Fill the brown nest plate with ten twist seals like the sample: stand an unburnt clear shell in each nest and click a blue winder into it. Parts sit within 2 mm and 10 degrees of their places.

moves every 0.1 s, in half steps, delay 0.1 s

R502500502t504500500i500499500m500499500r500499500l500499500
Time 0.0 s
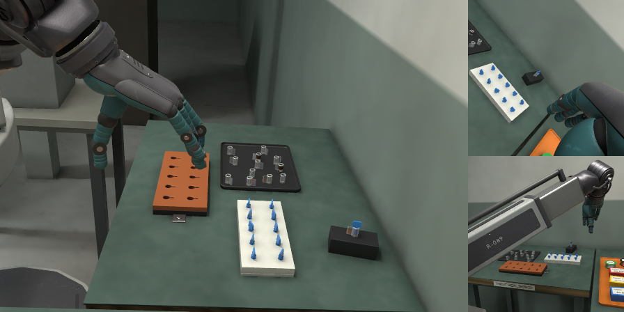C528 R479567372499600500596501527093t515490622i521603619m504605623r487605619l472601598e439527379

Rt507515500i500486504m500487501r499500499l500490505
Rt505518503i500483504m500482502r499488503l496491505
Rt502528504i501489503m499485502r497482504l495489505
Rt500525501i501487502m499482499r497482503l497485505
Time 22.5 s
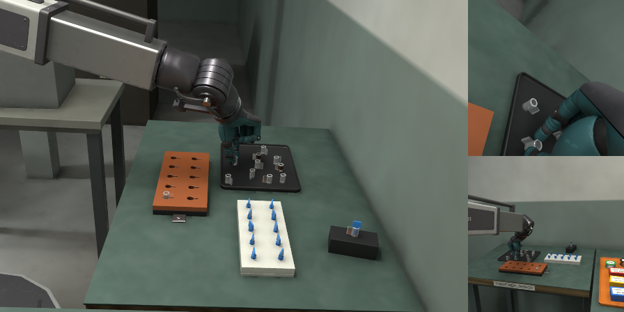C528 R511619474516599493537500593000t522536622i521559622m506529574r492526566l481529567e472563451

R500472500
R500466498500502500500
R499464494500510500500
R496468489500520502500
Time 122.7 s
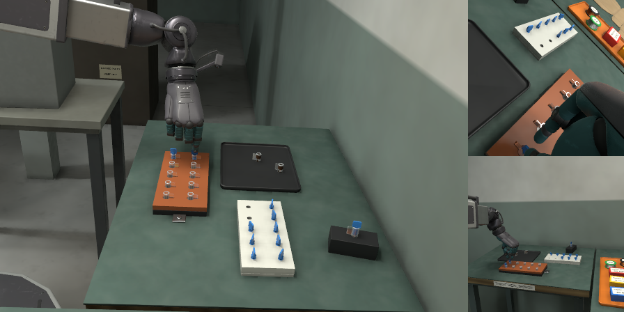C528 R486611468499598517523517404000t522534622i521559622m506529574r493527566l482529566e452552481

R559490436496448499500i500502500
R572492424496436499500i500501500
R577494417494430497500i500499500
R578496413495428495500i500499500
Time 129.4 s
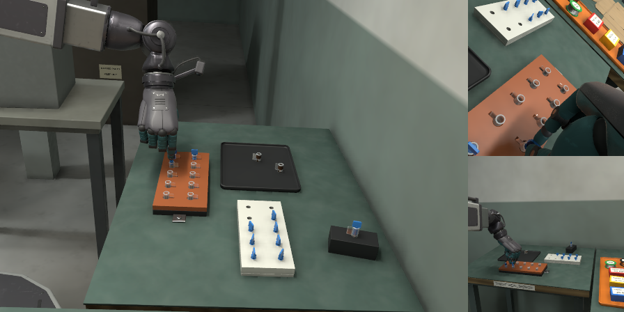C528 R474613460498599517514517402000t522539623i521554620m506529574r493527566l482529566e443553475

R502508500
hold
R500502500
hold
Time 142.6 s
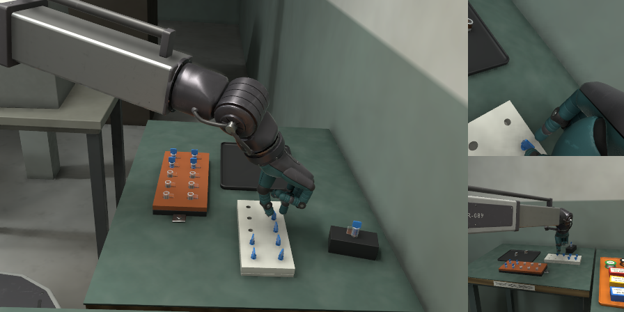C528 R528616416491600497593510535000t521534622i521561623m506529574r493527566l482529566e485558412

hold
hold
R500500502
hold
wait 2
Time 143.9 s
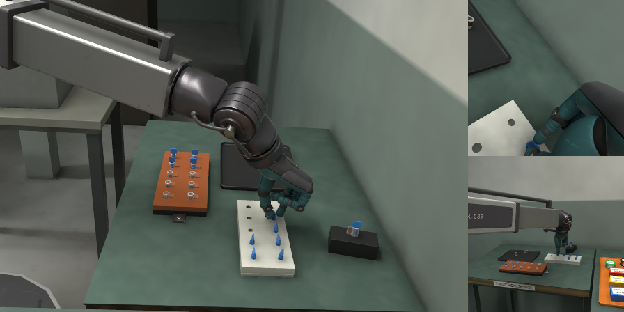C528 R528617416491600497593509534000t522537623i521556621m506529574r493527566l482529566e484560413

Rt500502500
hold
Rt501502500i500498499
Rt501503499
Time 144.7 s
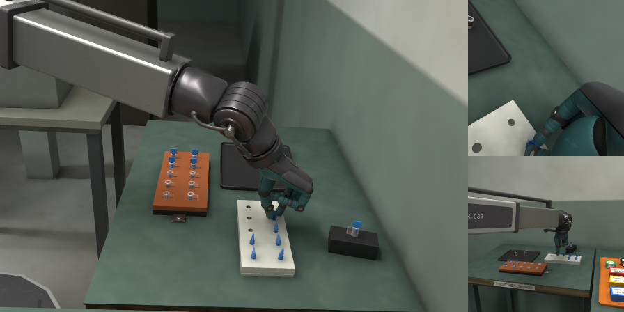C528 R528617416491600497593509534000t522538623i521554620m506529574r493527566l482529566e484560413

R502472500t501503499
R500464502i500497499
R491456506500508500500
R479454512500520500500
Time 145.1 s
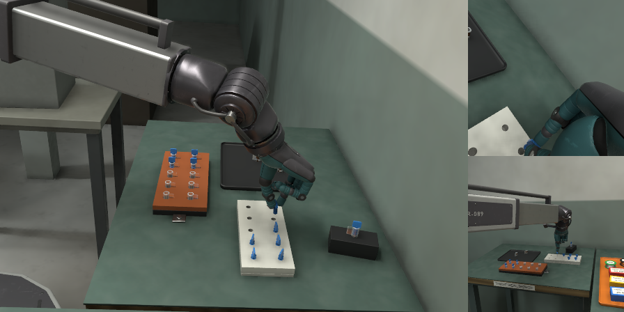C528 R528610417491600497594509534000t523538623i521554620m506529574r493527566l482529566e484555413

R460464525500540500500
R440482535500558500500
R424492542500570500500
R419496547500576502500
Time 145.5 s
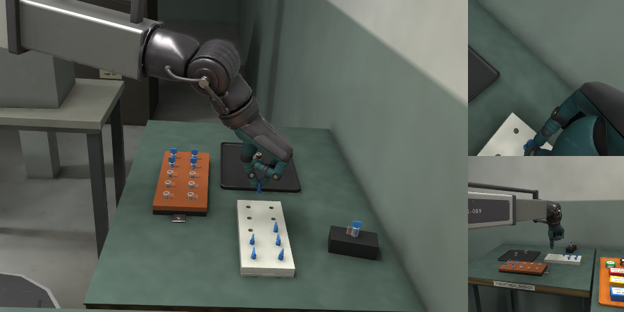C528 R518604422491600500600509501000t523538623i521554620m506529574r493527566l482529566e473549423

R417498551500578502500
R417500551500580500500
R417502551500580500500
R417504551498580502500
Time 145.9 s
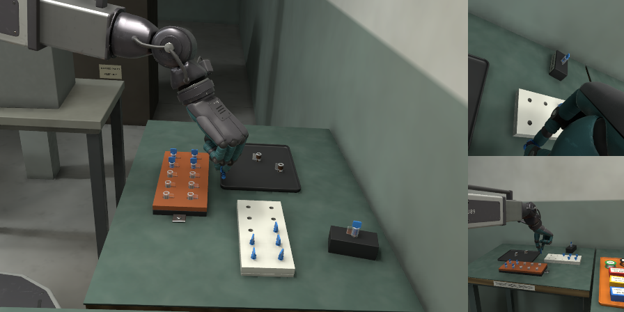C528 R500603433493600505584509447000t523538623i521554620m506529574r493527566l482529566e455547443

R419504551497580504500
R421506552499578504500
R427512549499572504500
R437516541499562504500
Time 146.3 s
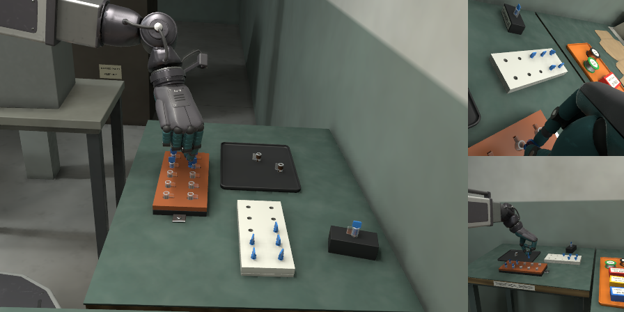C528 R483604444498600508542508409000t523538623i521554620m506529574r493527566l482529566e445548461

R456514528499544504500
R474510519499528504500
R490506510502514502500
R497504504502504502500
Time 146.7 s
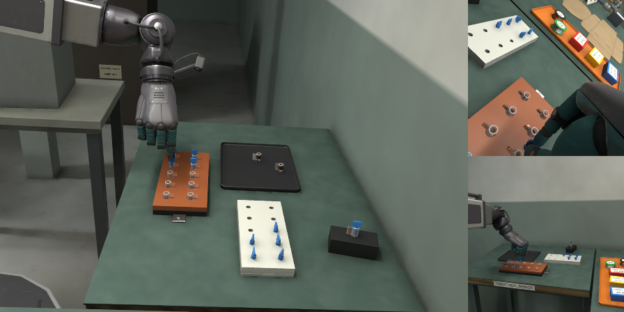C528 R474606450499600507514507401000t523538623i521554620m506529574r493527566l482529566e442550470

hold
hold
R502510498508494502500
R503520496516488501500
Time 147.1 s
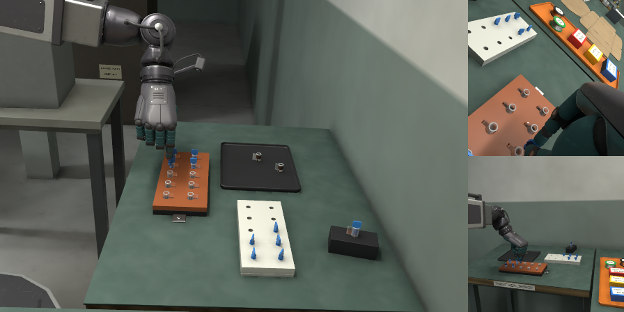C528 R474607450499600508514509401000t523538623i521554620m506529574r493527566l482529566e443550470

R501520496514490501500
R500516498
R500514500
R502514500
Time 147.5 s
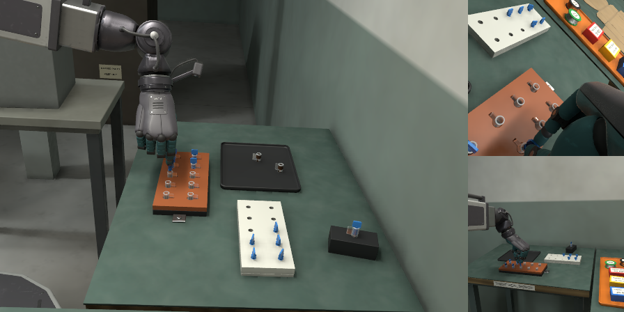C528 R474611450497599516519516403000t523538623i521554620m506529574r493527566l482529566e442551466

R502514500
R502514498
R500512498
R500508500
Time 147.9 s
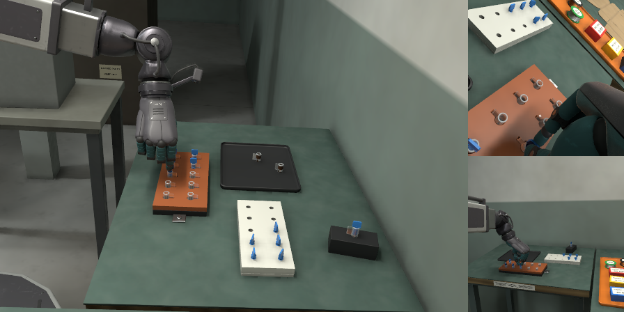C528 R474614450497599516519516403000t523538623i521554620m506529574r493527566l482529566e442554466

R502504500
R502502500
hold
hold
Rt501498500i500503501
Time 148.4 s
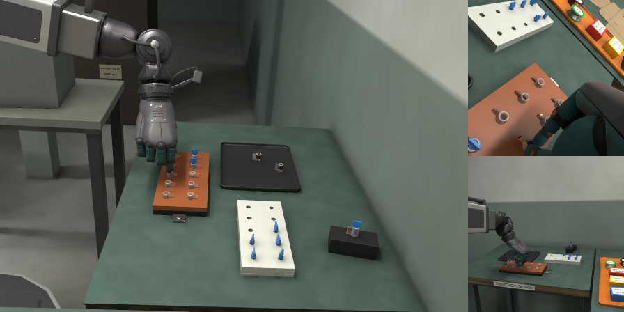C528 R474614450498599516519516403000t523538623i521554620m506529574r493527566l482529566e442555466

Rt503499499
Rt503499499
Rt501498500i500503501
Rt498497501
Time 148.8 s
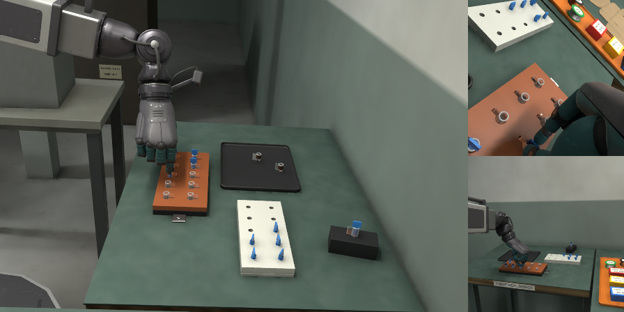C528 R474614450498599516519516403000t525537622i521556621m506529574r493527566l482529566e442555466

Rt497497500i500501500
Rt497498500i500501500
Rt498499500i500499500
Ri500499500
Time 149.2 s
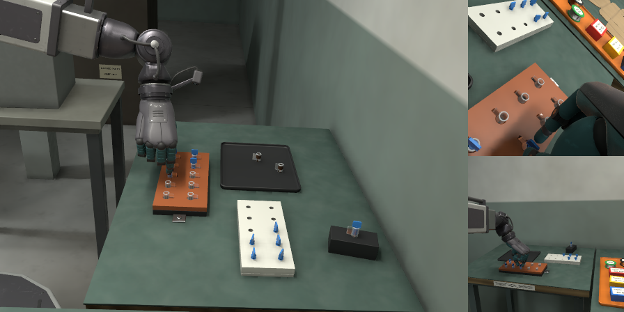C528 R474614450498599516519516403000t523534622i521558621m506529574r493527566l482529566e442555466

Rt499500500
Ri500502500
Ri500502500
Ri500501500
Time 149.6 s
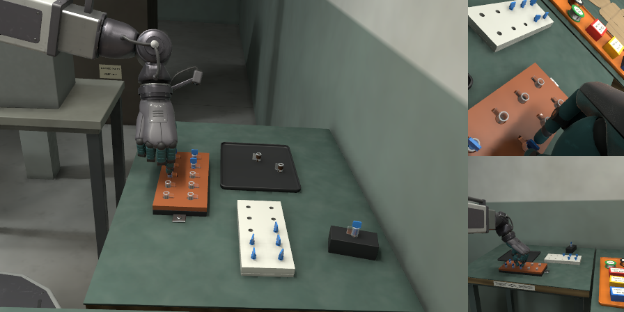C528 R474614450498599516519516403000t522534622i521557622m506529574r493527566l482529566e442555466

R502490498i500499500
R503478496500498498500
R511476488500492498500
R521482476498482500500i500499500
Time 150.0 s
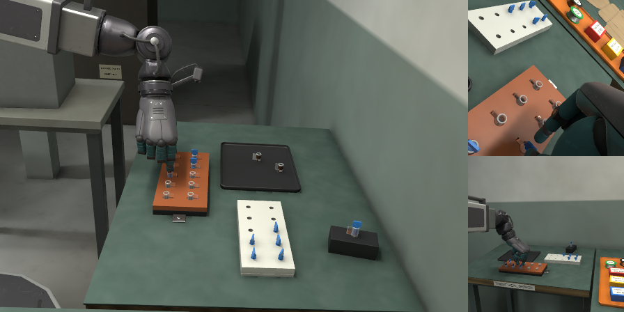C528 R474612449498599516519516403000t521534622i521558622m506529574r493527566l482529566e442553466

R540488451498468500500
R559490428498452500500i500501500
R572492412496442499500i500503501
R578494403496436497500
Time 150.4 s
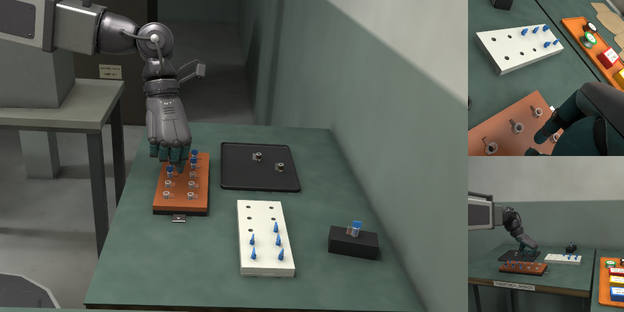C528 R482609440494599514541516410000t521534622i521557622m506529574r493527566l482529566e445551456

R578498401497434495500i500501500
R579500399495434495500i500501500
R580502402495436495500
R580504404497436495500i500499500
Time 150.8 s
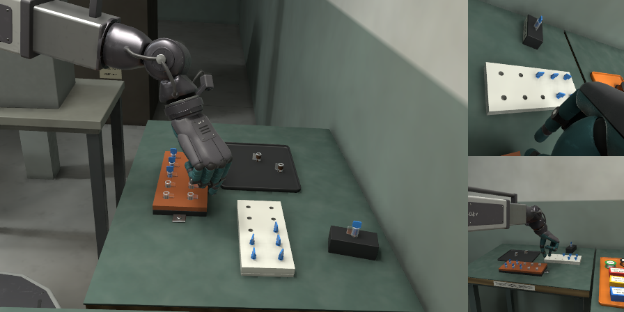C528 R498608419489599508578514439000t521534622i521560622m506529574r493527566l482529566e455551434

R573512410497442493500i500499500
R562518422499450494500
R543520445499464496500i500501500
R527516467498476498500i500502500
